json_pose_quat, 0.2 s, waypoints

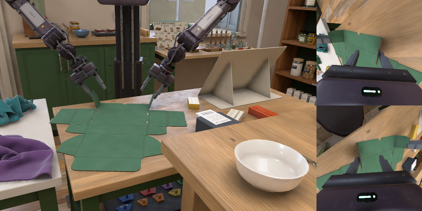R 293 -101 79, 0 56 -83, -1 83 56, 60. L 292 134 79, 0 -55 -83, 0 83 -55, 60. Base. Camera 1432 162 484, -92 1 -38, 0 100 3
{"right": {"position": [0.293, -0.101, 0.079], "rotation": [0.002, -0.002, 0.956, 0.293], "gripper": 0.060}, "left": {"position": [0.292, 0.134, 0.079], "rotation": [0.002, -0.002, 0.957, -0.290], "gripper": 0.060}, "base": [0.000, 0.000, 0.000]}

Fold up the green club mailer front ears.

{"right": {"position": [0.292, -0.069, 0.073], "rotation": [0.031, -0.007, 0.969, 0.246], "gripper": 0.050}, "left": {"position": [0.292, 0.101, 0.072], "rotation": [0.031, 0.007, 0.970, -0.242], "gripper": 0.050}}
